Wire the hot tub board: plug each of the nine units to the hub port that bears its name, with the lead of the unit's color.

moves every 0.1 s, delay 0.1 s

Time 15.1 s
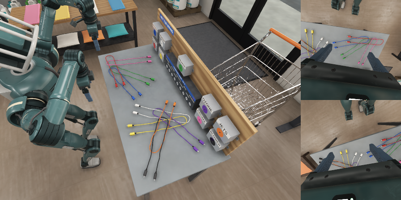C555 R426669383500600500476500597110e419627309 L427651456499600500475500597110e366609498

hold
R500497500 L500497500
R500491500e500491500 L500490500e500491500
R500482500e500482500 L500482500e500482500
R500475500e500476500 L500476500e500477500
R500473500e500476501 L500474500e500477499
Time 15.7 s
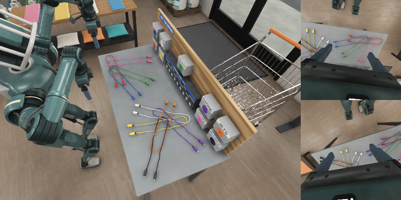C555 R426663383500600500476500597110e418621310 L427644456499600500475500597110e366603498

R500475500e500477501 L500475500e500477499
R500479500e500478500 L500479500e500478500
R500486500e501481499 L500486500e500480502
hold
hold
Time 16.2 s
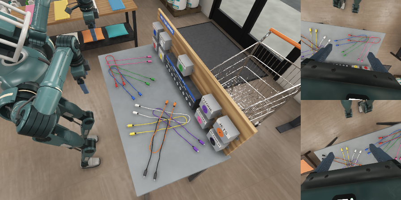C555 R426653383500600500476500597110e418612310 L427635456499600500475500597110e366594498

hold
hold
hold
hold
B501498500
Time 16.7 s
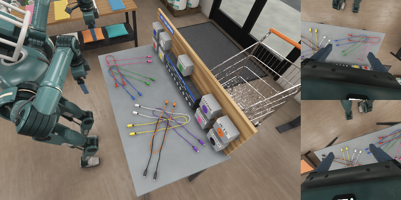C555 R426654383500600500476500597110e419611309 L427635456499600500475500597110e366594498

B504494501
B507490502
B509486502
B511483502
B513480503
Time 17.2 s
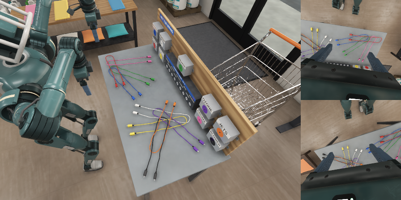C555 R430654380500600500475500597110e422611307 L431635453499600500474500597110e369593495

B515477503
B517473504
B519470504
B520468505
B522467505
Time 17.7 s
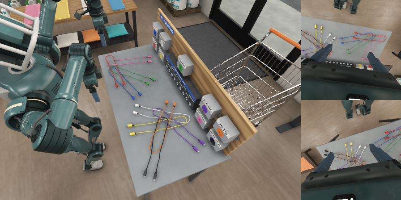C555 R442654370500600500474500597110e434611298 L442635443499600500473500596110e379593485

B523464505
B524462505
B525461505
B526460506
B526460506
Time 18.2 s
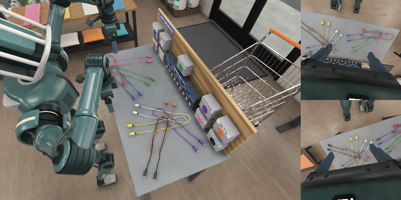C555 R460654356500600500472500596110e453611284 L458635430499600500471500596110e394593471

B526459506
B526459506
B526460506
B526462505
B525463505
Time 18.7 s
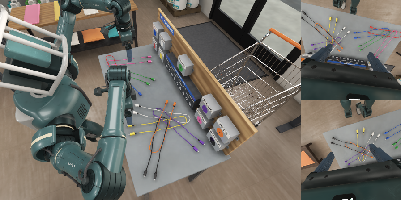C555 R481654341500600500470500595110e478611267 L478635414499600500469500595110e414593452

B523464505
B522465505
B521467505
B520470505
B518472504
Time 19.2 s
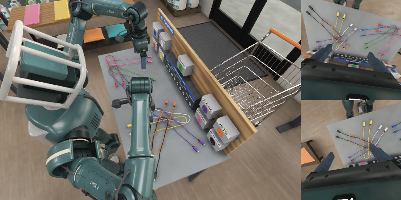C555 R498654329500600500468500595110e496611255 L493635402499600500467500594110e429593439

B515476503
B513479503
B511482503
B510485502
B507489501
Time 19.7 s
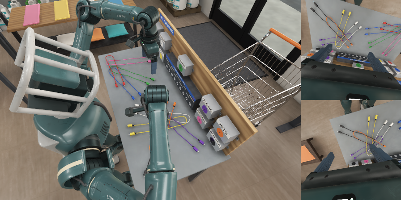C555 R508654322500600500467500594110e506611248 L502635395499600500466500594110e438593431

B505493501
hold
hold
hold
hold
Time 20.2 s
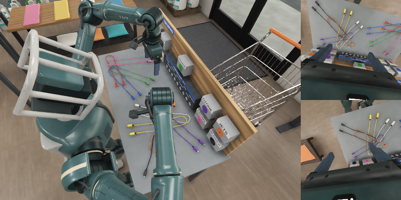C555 R509654321500600500467500594110e508611247 L504635394499600500466500594110e439593430

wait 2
R501501500500501500500
R503502501501503500500
R506505502503507499500
R509508503505511499500e504510494
R513512504506515499500e506515493
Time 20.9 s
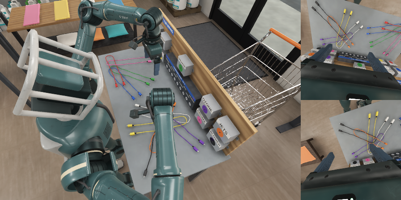C555 R511655322501600502474498596110e509613246 L504635394499600500466500594110e439593430

R517515505508518499500e506517491
R520517505510522499500e505520488
R522519505511526499500e505522486
R524521505513530500500e503525484
R526522505514532501500e502527484
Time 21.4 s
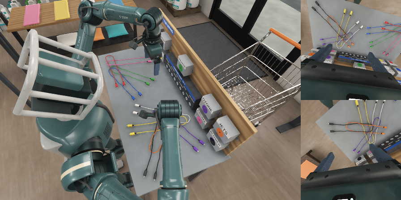C555 R521664324506598517512482598110e512624240 L504635394499600500466500594110e439593430

R528524503515534502500e500529482
R529525501517536502500e497530480
R528524498518537503500e494530479
R527524496519538504500e491529478
R526524494520537505500e489529480
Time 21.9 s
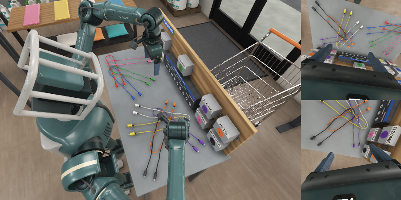C555 R535676325520590538566459563110e510639230 L504635394499600500466500594110e439593430

R524523491520536506500e486528479
R521521488521535507500
R518520487521534507500
R515518485521531507500
R511516485520528507500
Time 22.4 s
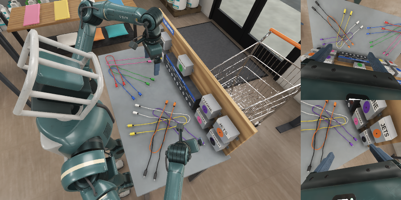C555 R545687320537579550590456502110e503649221 L504635394499600500466500594110e439593430

R508515484520526507500
R505513484519523507500
R502510484517520506500
R500509486516517506500
R499508488514514506500
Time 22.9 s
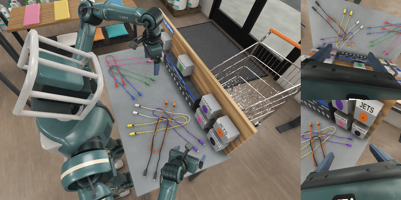C555 R548694312553565555582478447110e489654212 L504635394499600500466500594110e439593430

R497506490512512505500
R496505491511510504500
R496504492509507504500
R497503494506505503500
R498502497504504502500
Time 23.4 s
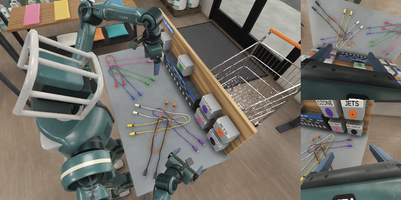C555 R547697307558558558572497431110e482654208 L504635394499600500466500594110e439593430

R499501499
hold
hold
hold
R500500500 L501501501499499500500
L503505503497497500500
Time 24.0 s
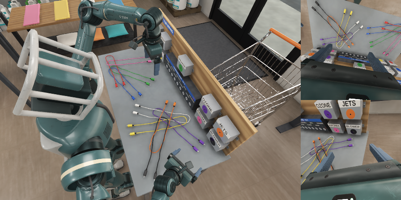C555 R546697306558557557570500429110e481654208 L504635394499600500466500594110e439593430

L505509506494494499500e502512514
R500500500 L507514509491491499500e503519522
L509518512487488499500e502524527
L511523516485485500500e501530531
L512527519483481500500e498536534
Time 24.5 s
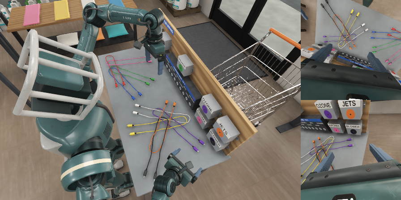C555 R546697306558557557570499429110e481654208 L508643399502598482449517585110e440604442

L512531523481477501500e494542535
L511535528479473502500e488547535
L508538532479470504500e482551533
L505541537479467505500e475551530
L501543540480465506500e468552526
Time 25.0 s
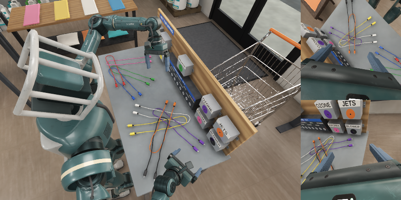C555 R546697306558557557570500429110e481655208 L513662414514586452416536540110e433628459

L496545544481464507500e463548520
L490547548482462509500e457543514
L484545549484462509500e453536508
L478543550486463510500e450531504
L473541549488465510500e451523499
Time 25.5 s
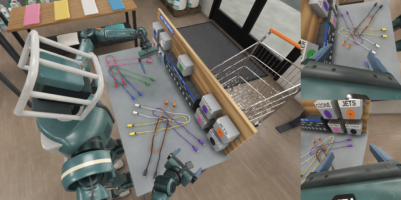C555 R546697306558557557570500429110e481655208 L507685439538574445408523467110e411650466

L469537548490466509500e453514495
L467533544492469509500
L468526538495473508500
L470521533496477507500
Re499500500 L473516527497481505500e473497491
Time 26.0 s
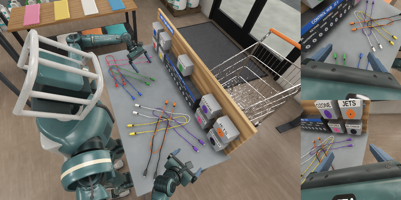C555 R546697306558557557570500429110e481654208 L490701460553575460437504423110e389654462

L478511520498485504500
L485508513500490504500
L493503507500495502500
hold
hold
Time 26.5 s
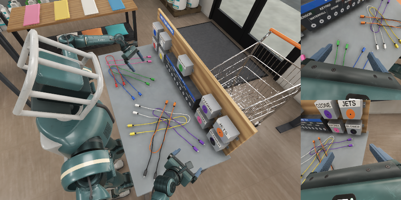C555 R546697306558557557570499429110e481654208 L483705467556577468450500414110e383653459

L500500500
hold
L501500498500499500460
L505500494500496500460
L511501487501491501460
L519503476501484503460
L525504467502479505460
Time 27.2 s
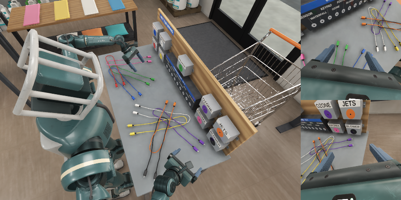C555 R546697306558557557570499429110e481655208 L486705464557577471455500411090e383653459

L528504463502477507460
L528505464501476508460
L529506464500474509467
L531506463500473509500
L534507461499471508500
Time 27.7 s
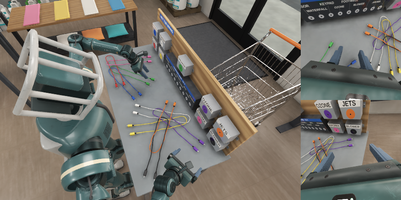C555 R546697306558557557570499429110e481655208 L499707446553585496494500400045e397655464

L537510457499469506500e583513500
L538512457499468502500e584513490
L538513456501468498500e583514480
L537516458502468495500e580518469
L537519459505468493500e576520460
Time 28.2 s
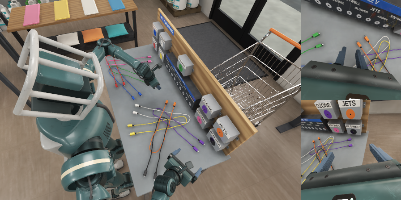C555 R546697306558557557570499429110e481654208 L518713424541588522546501411030e438662461

L536524462506469492500e570522451
L534528466507470492500e561522444
L531533473507471494500e552515443
L525535483506475496500e541505448
L518530492504481498500e526504461
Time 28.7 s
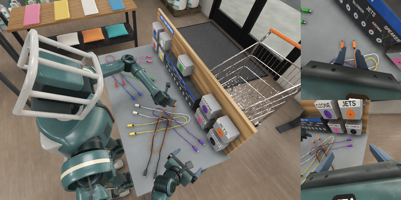C555 R546697306558557557570499429110e481655208 L537728405529578555588500452030e476672431

L510521498502488499500e513506476
L503512501500494499500e504504491
L501505501
hold
hold
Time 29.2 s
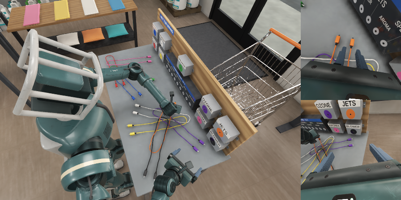C555 R546697306558557557570499429110e481654208 L541735405522576561594500467030e480674424

L500500500
L502503504
L505509511
L507517519
L509522523
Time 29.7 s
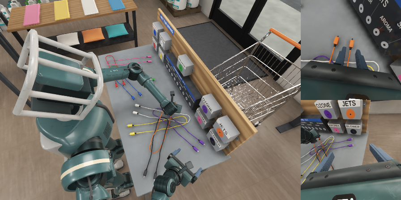C555 R546697306558557557570500429110e481654208 L543739408522576561594500467030e479675425

L508522520
L505515512
L502507505500500500470
hold
L500501500
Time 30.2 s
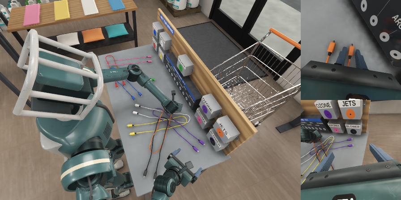C555 R546697306558557557570499429110e481654208 L545746414521576561594500467018e478678425

hold
hold
hold
L500498500500502500500
L500494500500503500500
L500487502500509500500
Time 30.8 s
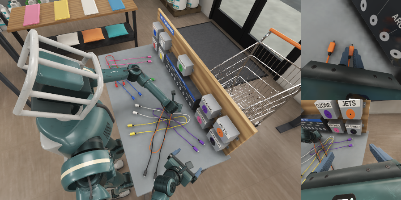C555 R546697306558557557570500429110e481654208 L545745414523576560594500465014e478677426

L500482502500518500500
L499479505500526500500
L497481507500531500500
L498483511500535500500
L499486514500535500500
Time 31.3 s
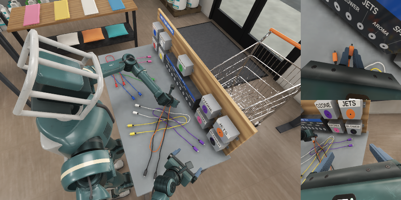C555 R546697306558557558570500429110e481654208 L544736417545576547572500431014e471670438

L503490516500532500500
L509494518500526500500e476485521
L512498516500517500500
L512499512500508500500
L507500506
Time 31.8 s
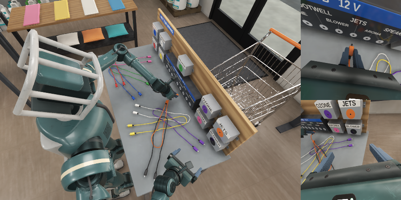C555 R546697306558557557570500429110e481655208 L548733425560577522535500406014e457663452

L504500503
L501500500
hold
hold
L500500500500501500500
L504501501501501499500
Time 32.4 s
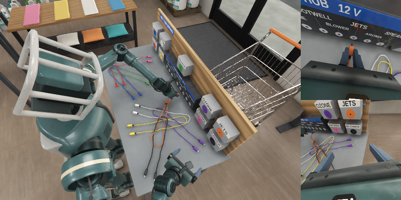C555 R546697306558557557570499429110e481655208 L549733426561577522534500406014e457663452

L510501503502500496500
L513501503502500496500
L511500503501500497500
L508500503
L506500502
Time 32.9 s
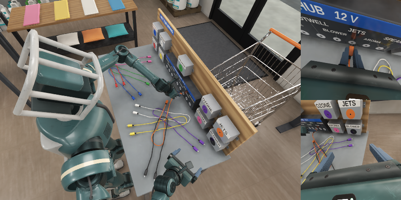C555 R546697306558557557570499429110e481655208 L554733427564573523534500406014e459665450

L506500502
L507500503
L510501504
L510502504
L510502504
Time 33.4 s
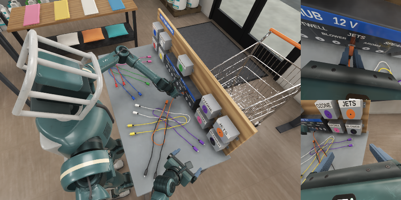C555 R546697306558557557570499429110e481655208 L557733428564573523534500406014e461665449

hold
hold
hold
L503501501
L500500500500500499512
hold
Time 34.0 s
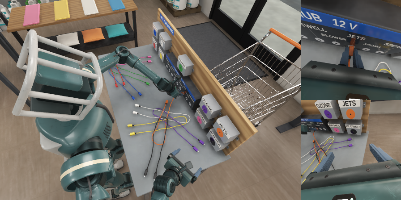C555 R546697306558557557570499429110e481655208 L557733428564573523534500406014e461665449

hold
hold
L499499499500501500512
L495495498
L491489495500501501500e495490505
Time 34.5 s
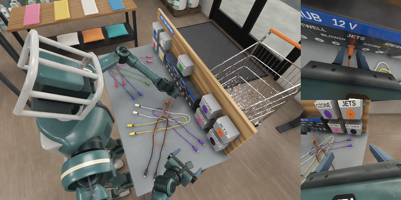C555 R546697306558557557570500429110e481655208 L556732428564573523533500406038e460665450

L484479485500503501500e493485507
L479471472500506501500e490483509
L480470457500510501500e495486505
L487474446500513501500e506487497
L497482437500515501500e519490487
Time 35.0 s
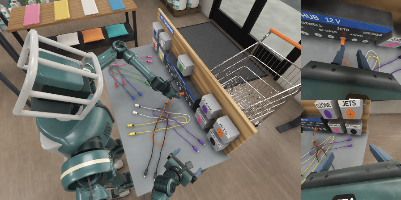C555 R546697306558557557570499429110e481654208 L548719411566574514520500402038e458657452

L506489434500515501500e528493479
L513496433500515501500e532498473
L518501434500515501500e535502466
L522507435500515501500e535505461
L525513436500515501500e532509459
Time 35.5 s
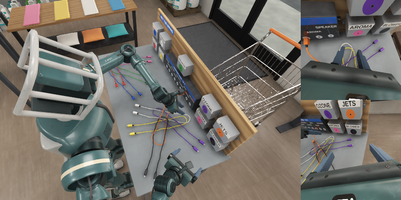C555 R546697306558557557570499429110e481654208 L554718377566575496494501400038e474656437

L527521440500515501500e529514456
L528526446500515501500e524517456
L527531457500514501500e519519458
L523533467500511501500e513520463
L517527480499507500500
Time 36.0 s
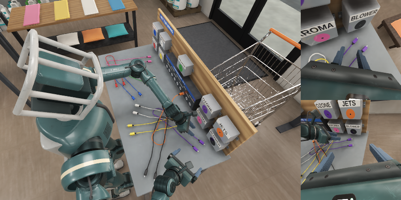C555 R546697306558557557570499429110e481655208 L568731351561577481469500405038e486665414

L510517491500504500500
L504509499500502500500
hold
hold
hold
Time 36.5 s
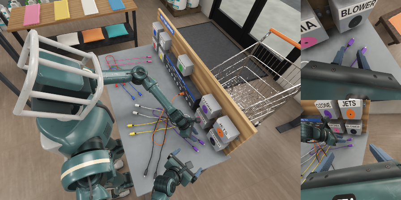C555 R546697306558557557570499429110e481655208 L570736349560577478466500406038e487668410

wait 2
L511503497
L522508493
L526512490
L522514491500500499500
L514516495
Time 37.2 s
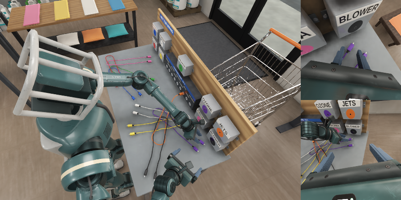C555 R546697306558557557570500429110e481655208 L578740346560577478466500406038e489673399

L505516498
L501514500
L500510500
L500506500
L500502500
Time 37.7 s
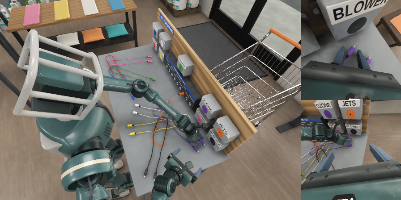C555 R546697306558557557570499429110e481655208 L580746345561576478466500406038e488677394

hold
hold
L500500500500500500462
R501500500500501501460 L500498500
R504500502499504502460 L499493500500499500500
R510500505498508503460 L498484501
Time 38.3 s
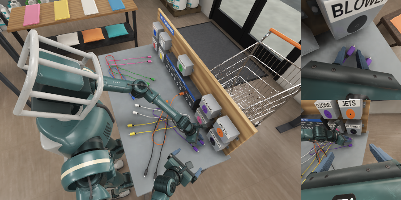C555 R546697306558558557570500429109e481655208 L580746345561576478466500406028e488677394

R517502511495515506460 L493468504500497501500
R522503515493521511460 L488454509500494501500
R522504520491523516460 L481446517500492500500
R521505521490524520460e560497554 L475446526500491500500e492459546
R518507523491524522466e554497558 L470452537500491500500e486462550
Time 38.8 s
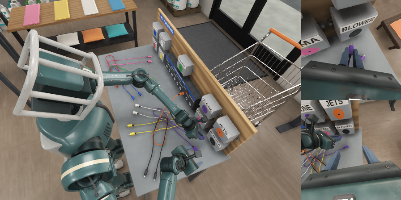C555 R556699313559575530544501410060e509653227 L574726350562576484474500403014e488661412

R515508524493523522500 L467460545500491501500
R513509528495525520500 L464468552500490501500
R512510530497527516500 L464477556500490501500e468480551
R511513533499529509500 L465485560500490500500e465485547
R509514534500530501500 L466491561500491500500e461490544
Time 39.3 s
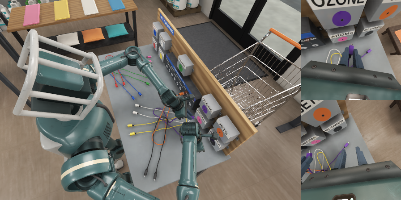C555 R564703325538592502504500400030e524652251 L559709372564576493489500401014e478650432

R504516534498530493500 L467497563500491501500e457496542
R499514532496528487500 L469500564500490501500e455499538
R492514530494528484500 L470504566500490501500e453502534
R486513525492528485500 L472508565500491500500e451504530
R478512517492526488500e494501554 L475513565500491500500e453506524
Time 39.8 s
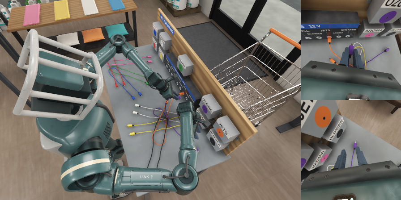C555 R565710342544586476453500412030e530656281 L542707404564577504506500400014e455648454

R474509510494524492500e493493543 L478516565500490500500e458507518
R479504503497517495500e494491527 L483520564500490500500e464509513
R485502500498511498500e497495514 L489524564500490500500e470510510
R493500499e499497505 L497530561501491500500e483511506
L504534557501491500500e495512501
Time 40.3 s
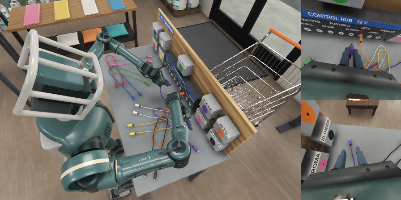C555 R554714347542577452424500435030e527654301 L532718441562577515525499403014e433653463

L512534547500493500500
L518530534500495500500
L516520519500497500500
L512512509
hold
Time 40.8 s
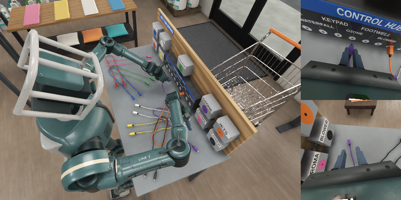C555 R554714347542577452424500435030e527654300 L538732460560577522534500406014e439658462

L502501500
hold
hold
L501499499502500496500
L501499499503500492500
